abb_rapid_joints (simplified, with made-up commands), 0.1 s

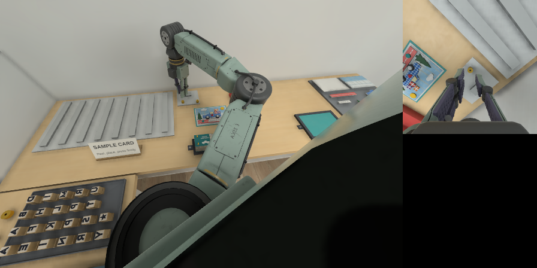R joints 68 97 -83 80 96 -98 -95, 747 -267 880, -1 0 -100, 95 31 -1, 24. Torso joints 606. Base. Head -33 55. Camera 216 -40 1324, 47 -31 -82, -55 -83 0
MoveAbsJ [67.5,97.1,-83.1,80.1,96.2,-98.5,-94.7], v10, fine, tool0;
g_MoveTo 24.0;
Set_torso [605.7];
Set_base [0.0,0.0,0.0];
Set_head [-33.4,55.4];

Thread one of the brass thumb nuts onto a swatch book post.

MoveAbsJ [68.1,94.7,-84.8,81.7,94.0,-96.1,-94.1], v200, fine, tool0;
Set_torso [607.1];
Set_base [0.2,-0.1,0.0];
